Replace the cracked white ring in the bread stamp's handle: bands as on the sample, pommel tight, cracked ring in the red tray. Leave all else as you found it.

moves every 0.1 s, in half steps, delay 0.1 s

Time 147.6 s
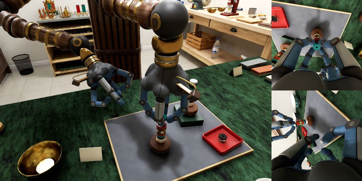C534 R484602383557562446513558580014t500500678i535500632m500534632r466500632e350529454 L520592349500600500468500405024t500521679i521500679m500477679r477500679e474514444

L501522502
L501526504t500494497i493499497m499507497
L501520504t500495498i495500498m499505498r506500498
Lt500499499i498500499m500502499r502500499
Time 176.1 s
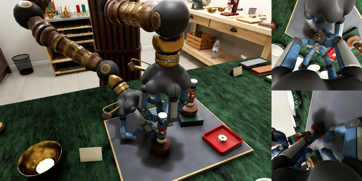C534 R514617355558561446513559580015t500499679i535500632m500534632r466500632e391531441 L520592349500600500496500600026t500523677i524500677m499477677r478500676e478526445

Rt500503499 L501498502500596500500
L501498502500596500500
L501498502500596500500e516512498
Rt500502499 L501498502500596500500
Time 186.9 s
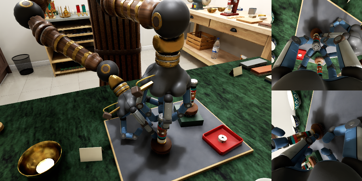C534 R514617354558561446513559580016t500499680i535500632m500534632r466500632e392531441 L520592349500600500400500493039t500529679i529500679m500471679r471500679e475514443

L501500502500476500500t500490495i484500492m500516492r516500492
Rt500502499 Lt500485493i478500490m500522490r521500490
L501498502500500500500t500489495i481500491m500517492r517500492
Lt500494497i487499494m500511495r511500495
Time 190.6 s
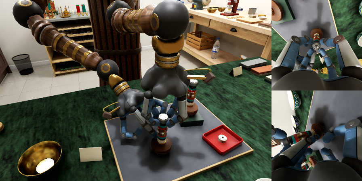C534 R514616354557562446513558580012t500502678i535500632m500534632r466500632e392530441 L520592348500600500560500420037t500529677i529500678m499472677r472500677e484534447

L501498502500432500500t500503501i502500501m500497502r497500502e501480491
R500500500 L499498503500410500500r498500501
L499496503500404500500i501500500e492468490
R499498503 L501498504500404500500m500499500r499500500
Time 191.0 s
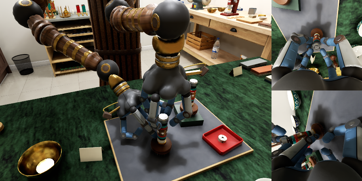C534 R514617354557562446513558580014t500500679i535500632m500534632r466500632e392529441 L520592348500600500589500454044t500532679i532500679m500468679r468500679e482531446

L497496503500406500500
L499498503500406500500i501500500e501478491
L501496502500406500500
L501496504500406500500
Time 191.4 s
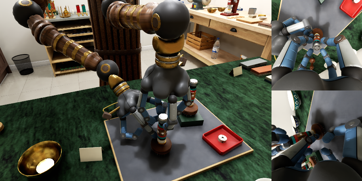C534 R514617354557562446513558580014t500500679i535500632m500534632r466500632e392529441 L520592348500600500597500526045t500532679i532500679m500467679r468500679e479526445

L500498504500406500500e503482492
L499498503500404500500
L499498503500404500500
L501500504500406500500e507486491
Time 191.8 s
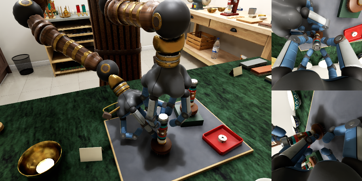C534 R514617354557562446513558580014t500500679i535500632m500534632r466500632e392529441 L520592348500600500554501584045t500532679i533500679m500467679r468500679e477523445

L501498502500406500500
L499496503500406500500
L499498503500406500500e507482491
L499498503500404500500
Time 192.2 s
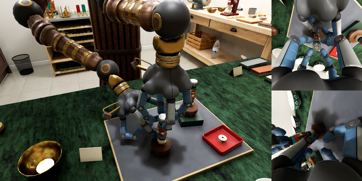C534 R514617354557562446513558580014t500500679i535500632m500534632r466500632e392529441 L520592348500600500483500599045t500532679i533500679m500467679r468500679e476521444

R500504504 L499496503500404500500
R501510504 L501498504500406500500e510488492
R501510502 L501498504500406500500t500495500i495500500m500506500r505500500e506476489
R501510502 L501498502500408500500t500489500i489500500m500511500r511500500
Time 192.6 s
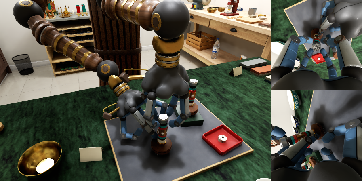C534 R514617354557561446513559580014t500500679i535500632m500534632r466500632e392530441 L520592348500600500421500561045t500532679i533500679m500467679r467500679e476517444

L500498500500416500500t500498499i496500498m500504498r504500498e510488492
L503500501500448500500t500493497i489500495m500512495r512500495
Lt500489494i483500491m500518490r517500491
Lt500486493i479499490m500522489r520500490
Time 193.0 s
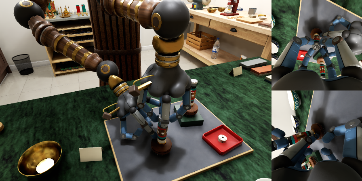C534 R514617354558561446513559580015t500500679i535500632m500534632r466500632e392530441 L520592348500600500400500507031t500525678i526501677m500474678r476500677e475514443

L499498503t500490495i483499492m500517491r516499492
L499498503500506500500t500490495m500517491
L501498502500538500500i482499491m500518491r516499492
L501498502500574500500
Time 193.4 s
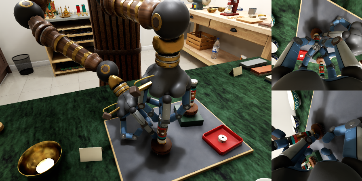C534 R514617354558561446513559580014t500500679i535500632m500534632r466500632e392531441 L520592348500600500400500508027t500523677i524501677m500476677r477501677e475514443

L501498502500590500500t500489494i481499490m501520490r518499490
L501500504500594500500i481500490m501520489r519498490
L501500504500596500500
L501500502500596500500
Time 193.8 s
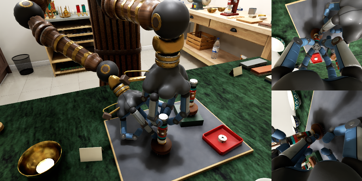C534 R514617354558561446513559580015t500500679i535500632m500534632r466500632e392531441 L520592348500600500432500573027t500523677i524500677m499476678r477501677e476519444

L503500501500594500500e516508496
L501500502501594502500
L501500502500594500500
L501500502500596500500e516510496
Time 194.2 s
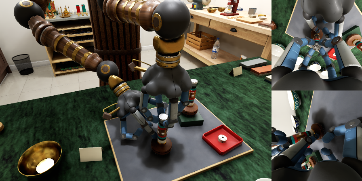C534 R514617354558561446513559580015t500500679i535500632m500534632r466500632e392530441 L520592348500600500489500599027t500523677i523500677m499476678r477501677e477520444

L501500502500596500500
L501500502500594500500
L501500502500594500500e516510496
L500500500500594500500
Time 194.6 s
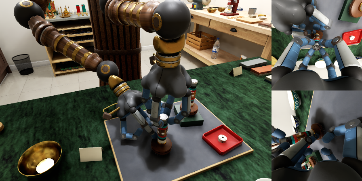C534 R514617354558561446513559580015t500500679i535500632m500534632r466500632e392530441 L520592348500600500559500581027t500523677i523500677m499476678r477501677e479524444

L500500500500594500500i481501490m503520489r519497489
L501500502500596500500e516510498
L499500503500596500500
L499500503500594500500
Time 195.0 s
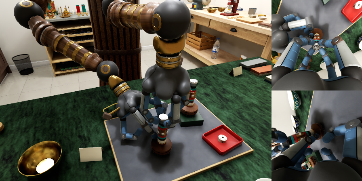C534 R514617354558561446513559580015t500500679i535500632m500534632r466500632e392530441 L520592348500600500598500520027t500523677i523500677m500476677r477501677e480526445

L499498503500594500500t500490495i483501491m502518491r517497491e516512498
Rt500501499 L499500503500596500500t500495498i492500496m501508496r508499496
L499500503500596500500t500501500i500499500m500499500r499500500
R501506502 L499500503500578500500i501500500e514508499
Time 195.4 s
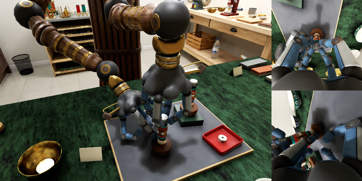C534 R514617354558561446513559580015t500499679i535500632m500534632r466500632e392531441 L520592348500600500586500448027t500523677i524501677m500476678r477501677e482530445

R499500503 L499500503498540501500t500501500i501500500m500498500r499499500
R499494503 L499498503498512501500t500502500i502500500m500498500r498499500
Rt500502499 L501498504t500503500i503500500m500496500r496500500
R500496504t500501500 Lt500503499i504500499
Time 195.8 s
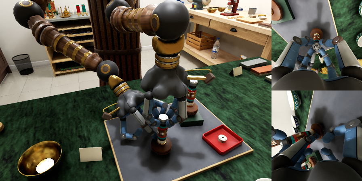C534 R514617354557561446513558580015t500500678i535500632m500534632r466500632e392530441 L520592348500600500561500421032t500526678i526500678m500474678r475501677e483532446

Rt500500501 Lt500503500i503500500m500496500r496500500
Lt500503501i503500501m500496501r496499501
L499498503500484500500t500503501i503500501
R500498500 L499498503501446502500t500503501i503500501r497500501
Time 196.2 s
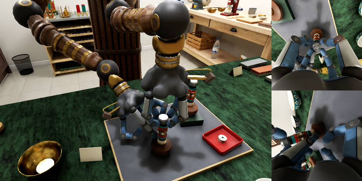C534 R514617354557562446513558580014t500500679i535500632m500534632r466500632e392529441 L520592348500600500562500422041t500530678i530500678m500469678r470500678e483532446

Rt500499500 L501498502500414500500r498500501e502476489
L501498502500404500500
L497496503500404500500m500499500e496470489
L500498504500404500500
